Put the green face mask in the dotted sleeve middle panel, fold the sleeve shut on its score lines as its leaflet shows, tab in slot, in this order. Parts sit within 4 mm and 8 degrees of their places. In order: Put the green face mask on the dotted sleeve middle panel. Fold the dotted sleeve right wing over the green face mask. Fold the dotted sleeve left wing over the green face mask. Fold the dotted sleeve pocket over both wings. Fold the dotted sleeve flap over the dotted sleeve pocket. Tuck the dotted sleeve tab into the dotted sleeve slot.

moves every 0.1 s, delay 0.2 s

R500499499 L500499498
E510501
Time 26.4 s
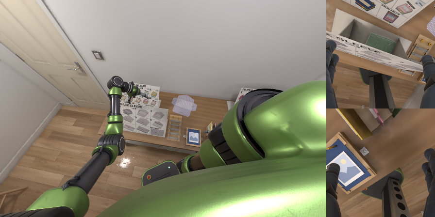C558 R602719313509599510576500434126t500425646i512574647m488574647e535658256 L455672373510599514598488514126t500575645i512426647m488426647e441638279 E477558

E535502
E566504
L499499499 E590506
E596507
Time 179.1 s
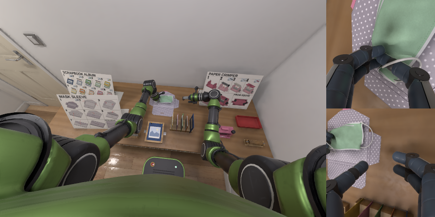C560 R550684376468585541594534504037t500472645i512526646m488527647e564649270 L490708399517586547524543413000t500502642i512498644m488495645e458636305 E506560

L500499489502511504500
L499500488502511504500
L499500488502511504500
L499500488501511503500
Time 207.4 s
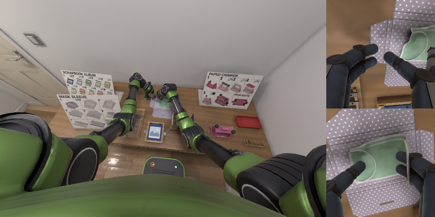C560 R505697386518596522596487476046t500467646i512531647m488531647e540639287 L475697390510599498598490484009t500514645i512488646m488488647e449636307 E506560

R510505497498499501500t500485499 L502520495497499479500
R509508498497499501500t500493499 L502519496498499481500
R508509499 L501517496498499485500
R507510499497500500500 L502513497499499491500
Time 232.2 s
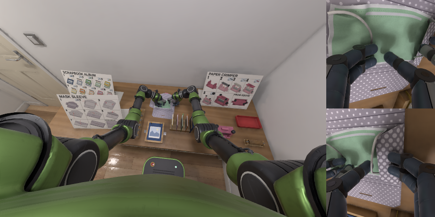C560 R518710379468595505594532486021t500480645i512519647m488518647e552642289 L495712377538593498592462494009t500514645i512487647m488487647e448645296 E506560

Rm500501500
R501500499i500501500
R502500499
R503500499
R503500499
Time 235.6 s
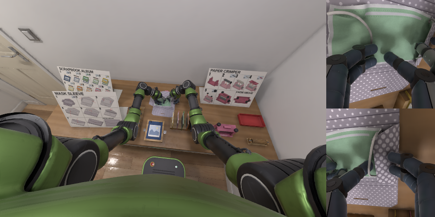C560 R516700383486599503598514485022t500480645i512519646m488520647e548641293 L494702381538593498592462494009t500514645i512487646m488487647e447644298 E506560

R501500499
R503500499t500505500m500495500 Li500492503
R504499498499500499500t500502499i500499499m500498499
R506499498t500506498i500496499m500495498
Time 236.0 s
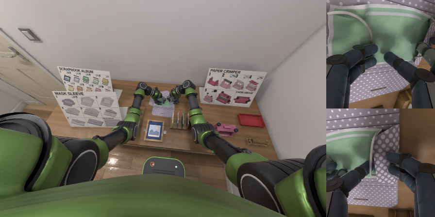C560 R516700383486599503598514485016t500483645i512516647m488518647e548641293 L493702381538593498592462494009t500514645i512487647m488487646e447644298 E506560

R506499498
R506499498500500498500
R505499498500500497500t500504498i500497499m500497499
R504500499t500505498
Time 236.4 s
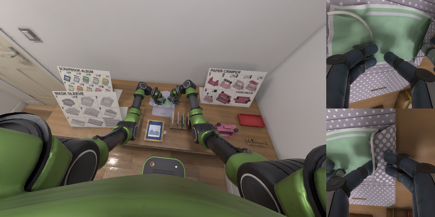C560 R518700383487599502598513485009t500487644i512512646m488513645e548641293 L494702381538593498592462494009t500514645i512487647m488487646e447644298 E506560

Rt500506498i500497499m500497500 Lm500500501
Rt500506498i500497499m500497499
Rt500506498i500497499m500497499 L500499499500500500500
Rt500505498i500497499m500497499
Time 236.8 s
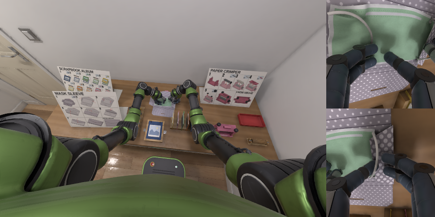C560 R519700382490599502598511485004t500489644i512510645m488510645e548641292 L494702381538593498592462494009t500514645i512487647m488487646e447644298 E506560

hold
Rt500504499 L500501499m500500499
R500499499i500499500m500499500 L500501499
Rt500493503i500507503m500506503
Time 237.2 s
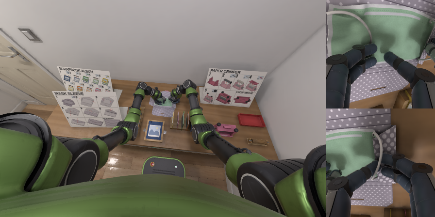C560 R519700382490599502598510485000t500493642i512506644m488507644e548641292 L494702381538593498592462494010t500514645i512486647m488487647e447644298 E506560

Rt500491504
Rt500490504 Li500494501
Rt500493503
Rt500495501 Li500495501
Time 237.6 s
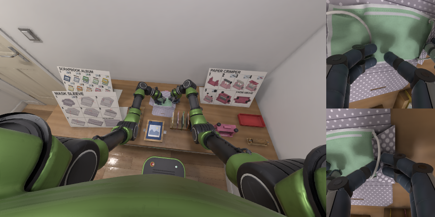C560 R519700382490599502598510485004t500489644i512510646m488510646e548641292 L494702381538593498592462494010t500514645i512486648m488487646e447644298 E506560

Rt500498500
R501499498t500501499 Li500496501
R501499498500501500500t500503499
Rt500503499 Li500497501
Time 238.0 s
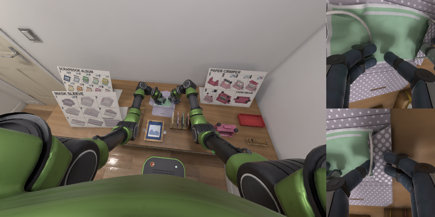C560 R526699378490599502598510486013t500482647i512513647m488512647e556640289 L500701377538593499592462495010t500514645i512485647m488487646e454644293 E506560

Rt500503499
hold
hold
Li500497501
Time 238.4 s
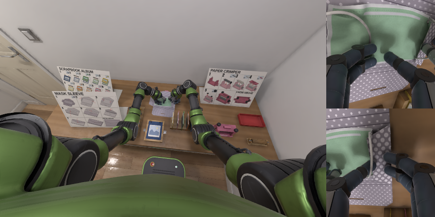C560 R526699378490599502598510485011t500485646i512513647m488512647e556641288 L500701377538593498593462495010t500514645i512486647m488487646e454644293 E506560

Li500498501
hold
hold
Rt500502500
hold
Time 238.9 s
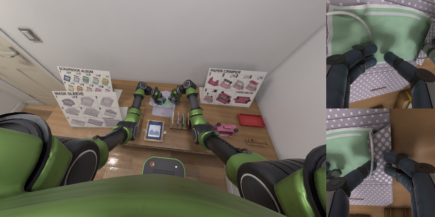C560 R526699378490599502598510485010t500485645i512513647m488512647e556641288 L500701377538593498593462495010t500514645i512486647m488487646e454644293 E506560

R500500499500500502500t500494500i500507500m500507500 L500501499500500499500
R501500499501499505500t500483500i500515500m500516500 L500501499500500498500i500498501
R501500499502499509500t500478499i500517500m500518500 L499501499499500496500
R501500499502500513500t500486500 L499501499499500494500
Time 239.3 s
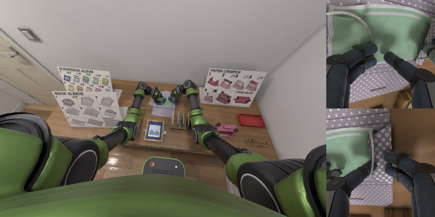C560 R526699378489599502598511485014t500484646i512516647m488515647e556641288 L500701377538592499592462495010t500514645i512487647m488487646e455644293 E506560

R500499500502500516500t500495500m500507500 L499501499499500494500
R499498500502500517500 L499501499499500494500
R499498501503501516500 L499501499499500494500
R498497502502503512500 Li500497502
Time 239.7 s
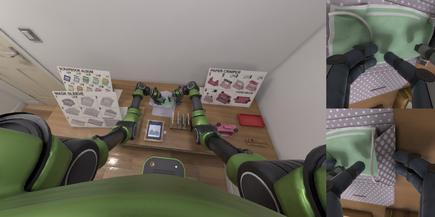C560 R519700382475597504596525485046t500467646i512530647m488531647e551642291 L493702381543590498590457495009t500514645i512488646m488487646e446644298 E506560

R498497504502505508500
R497497506501505505500 Li500496502
R496498509500505502500
R495498512500503499500
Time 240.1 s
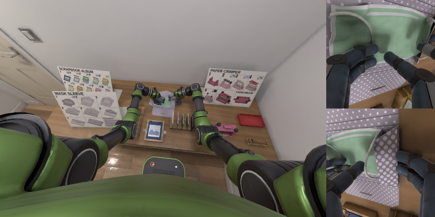C560 R518699383463593507591538483046t500468646i512531647m488532647e553642291 L493702381547588497588453495009t500514645i512488647m488487646e445644299 E506560

R493499514499501495500m500499500
R492499515499498492500 Li500495501
R491499515498496489500m500497500
R491500514498495487500 Li500495502
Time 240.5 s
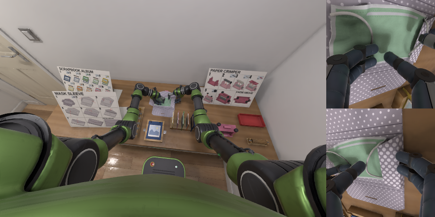C560 R517699387465593508591536480047t500468646i512531647m488533647e552640293 L493702381547588497588453495009t500514645i512488647m488487646e445644299 E506560

R492501513498494485500m500497500 L501498498i500495502
R493503511498494483500 L500492498
R493504509498494481500m500500499 L500487498i500495502
R493504505498494479500m500501500 L499482499
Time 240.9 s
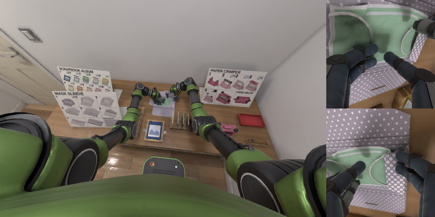C560 R521699388478598503596522485046t500468646i512531647m488530647e556634297 L500701377547588497588453496009t500514645i512487647m488487646e453643294 E506560

R494504502498495478500 L495479501500499501500i500500499
R495504500498496479500 L486480504500496503500i500503498
R496503500499498482500 L475483508501494505500
R497502499499499488500m500501500 L466488511501491507500
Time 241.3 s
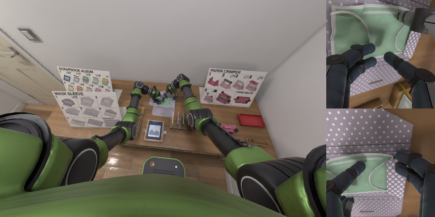C560 R519701390501600500600499491046t500468646i512531647m488530646e550627304 L499696377546589498588453496011t500514645i512484648m488487646e453644293 E506560

L460491514501489508500
L458493515501488509500i500501500
L458495515501487509500
L460499513501485507500
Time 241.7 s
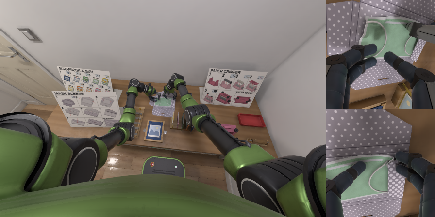C560 R519701390514599499599486493046t500468646i512531647m488531647e545622307 L488692381540592503592460505010t500514645i512486646m488487646e450645292 E506560

L464503511502482504500
L469508507503479501500
L477509504503480499500
L486507501
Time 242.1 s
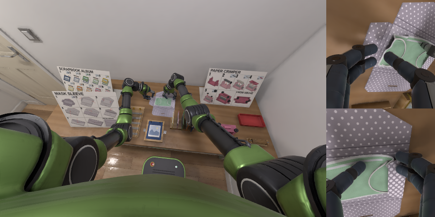C560 R519701390514599499599486493046t500468646i512531647m488531647e545622307 L475692386532594510592466521009t500514645i512487646m488487646e447645291 E506560

L494503500501493499500
hold
Rm500499500
hold
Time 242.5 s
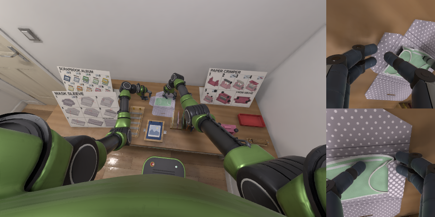C560 R519701390514599499599486493046t500468646i512531647m488532647e545622307 L470695387532593516587464533009t500514645i512487646m488487646e446648286 E506560

L500499499501500500500
R502498498501501504500 L500504499502497499500
R503497499501502509500 L499511500502494498500
R505496500502507511500 L499516499502494497500
R505496502502514510500 L500517499502495498500
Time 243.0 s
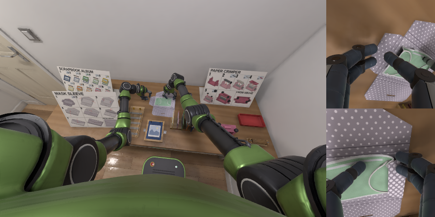C560 R519701390513599499599486493046t500468646i512531647m488531647e545623307 L470695387532593517587464534009t500514645i512487646m488487646e446648285 E506560

R505498503501519507500 L501515499
R505498504500522504500 L501512499
R505500504500522500500 L501508499
R504500504499521497500 L501504499
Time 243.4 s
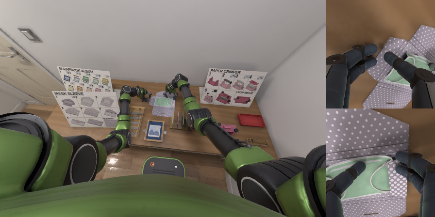C560 R520700391503600500598497480046t500468646i512531647m488531646e549627303 L470700387533592521584461538009t500514645i512487646m488487646e446649282 E506560

R502501502498516493500
R500502501496510491500 Lm500499501
R499502500497503491500m500501501
R499501500497499494500 Lm500498501
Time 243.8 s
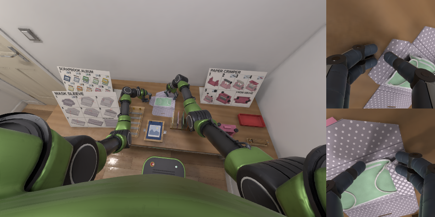C560 R521701392504600497591495458045t500468646i512531647m488530646e549628302 L470702387533592522584461538009t500514645i512487646m488488646e446649283 E506560

R499500498499495496500
R499499498500492499500 Lm500497502
R499500496500490500500 Li500500501
R499500496500490500500
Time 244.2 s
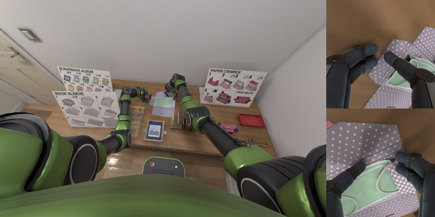C560 R521701393512599494589486457046t500468646i512531647m488531647e546624306 L470702387533592521584461538009t500514645i512487646m488489646e446649283 E506560

R499500497500491500500m500500499 Lm500496502
R499500497500493500500
R499500497500495500500
hold
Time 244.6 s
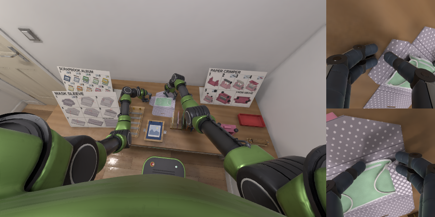C560 R514702396513599495593486466046t500468646i512531647m488531647e539624310 L463702392533592521584461538009t500514645i512487647m488488646e439650287 E506560

Li500499500m500495502
hold
Li500499499
hold
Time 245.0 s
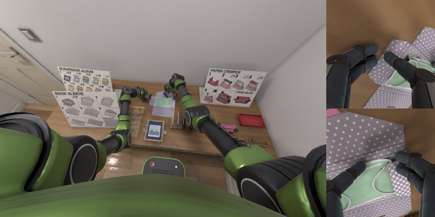C560 R513702396513599496595486471045t500468646i512531647m488531646e538624310 L463702392533592521584461538009t500514645i512487646m488488646e439650287 E506560

Lm500494502
R501499499500499500500
R501499501500496500500 L503500498501498499500
R501499502500495500500m500499500 L504500497501497498500i500500501
Rt500499500 L506500497m500494502
R500500501 L506501497
R500500500500499499500m500500501 L505501498i500501500
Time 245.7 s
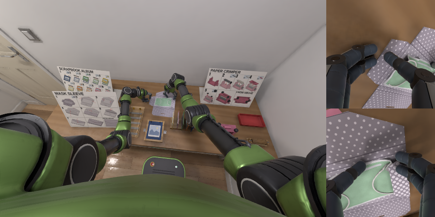C560 R513702396514599496595486473045t500468645i512531647m488531646e538623311 L463702392534592522583460539010t500514645i512486646m488487647e439650286 E506560

R500501499500499498500
L503499499
L502498499
R501501499 L502496499
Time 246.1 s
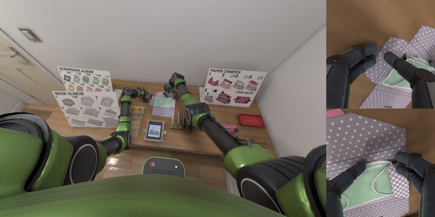C560 R513702397514599496596485475045t500468645i512531647m488531647e538621312 L465702391534591523582459540010t500514645i512487647m488486647e439650286 E506560

L502495499m500497501
L502494499
Rt500498501 L500496499m500501500
Rm500499499 L498499500m500503499
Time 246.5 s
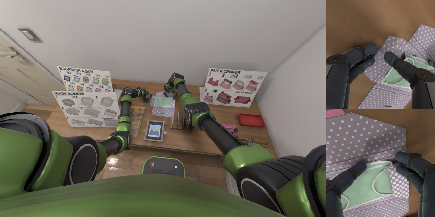C560 R513702397515599496596485476045t500469645i512531647m488531647e538621313 L465701391534591523582459540011t500514645i512487647m488483648e439650285 E506560

L496502500m500504499
R501501499500501499500t500497501 L495503500m500503499
L496504500m500502499
Rm500501500 L498504500
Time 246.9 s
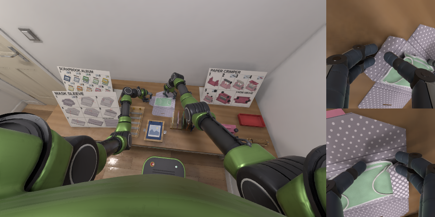C560 R513702397515599496596485476044t500469645i512531647m488530647e538621313 L465701391534591523582459540010t500514645i512487647m488485647e439650285 E506560

R501501498 L500503500
L503502499
Rt500497500 L504501499
L505500498
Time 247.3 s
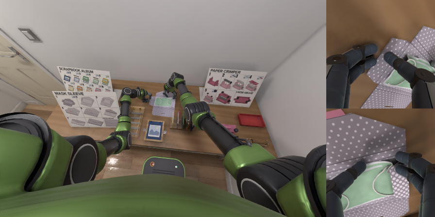C560 R513702397515599496596484475045t500468646i512531647m488531646e538620313 L464702391534591523582459540009t500514645i512487647m488487646e439650286 E506560

Rt500497500 L505499498
L504497498m500499501
Rm500501501 L503495499m500499501
L503492499
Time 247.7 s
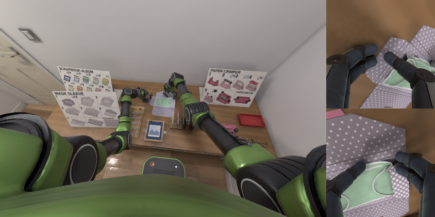C560 R513702397515599496596484475045t500468645i512531647m488531646e538620313 L465702391534591523582459540009t500514645i512487647m488488646e439650285 E506560

Rt500496501m500500501 L503488499
L505486498
L507485498500501500500
L509485498500506500500m500502499
